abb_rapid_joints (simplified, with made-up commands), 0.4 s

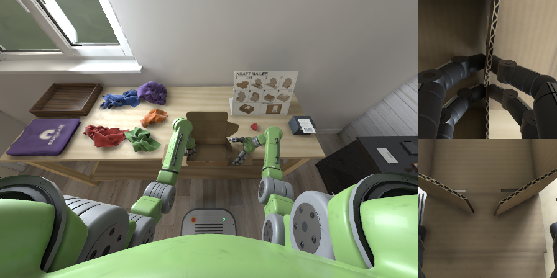R joints 17 -5 45 45 81 -119 23, 489 -155 835, 2 67 -74, 100 0 3, 126, tips 18 -79 144, 18 78 145, -18 78 145, -18 -78 145. L joints -11 -1 30 73 45 -127 -34, 490 120 835, 0 0 -100, 0 100 0, 0, tips 17 5 146, 18 -7 145, -18 -6 146, -18 6 146. Torso joints 771. Base. Head 0 58. Camera 101 -1 1603, 53 0 -85, -1 -100 0
T_ROB_R: MoveAbsJ [17.4,-5.0,45.1,44.8,81.1,-119.1,23.0], v10, fine, tool0;
T_ROB_R: g_MoveTo 126.1;
T_ROB_R: Set_thumb [18.1,-79.0,143.9];
T_ROB_R: Set_index [18.4,78.0,144.5];
T_ROB_R: Set_middle [-18.4,78.4,144.7];
T_ROB_R: Set_ring [-18.4,-78.2,144.7];
T_ROB_L: MoveAbsJ [-10.8,-1.0,30.3,72.5,45.3,-127.5,-33.6], v10, fine, tool0;
T_ROB_L: g_MoveTo 0.0;
T_ROB_L: Set_thumb [17.3,4.7,145.7];
T_ROB_L: Set_index [18.4,-7.2,145.4];
T_ROB_L: Set_middle [-18.4,-5.6,146.2];
T_ROB_L: Set_ring [-18.4,6.3,145.9];
Set_torso [771.1];
Set_base [0.0,0.0,0.0];
Set_head [-0.5,58.0];

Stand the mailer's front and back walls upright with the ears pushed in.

T_ROB_R: MoveAbsJ [17.3,-4.8,46.1,44.6,80.4,-120.4,24.7], v20, fine, tool0;
T_ROB_R: Set_thumb [18.1,-72.4,146.8];
T_ROB_R: Set_index [18.4,64.8,149.5];
T_ROB_R: Set_middle [-18.4,64.4,149.6];
T_ROB_R: Set_ring [-18.4,-65.2,149.7];
T_ROB_L: MoveAbsJ [-11.1,-0.6,29.6,72.1,44.8,-126.5,-34.1], v10, fine, tool0;
T_ROB_L: Set_thumb [18.4,-25.0,125.8];
T_ROB_L: Set_index [18.4,34.7,111.6];
T_ROB_L: Set_middle [-18.4,37.2,112.4];
T_ROB_L: Set_ring [-18.4,-35.5,111.0];
Set_base [-0.1,-0.1,0.0];
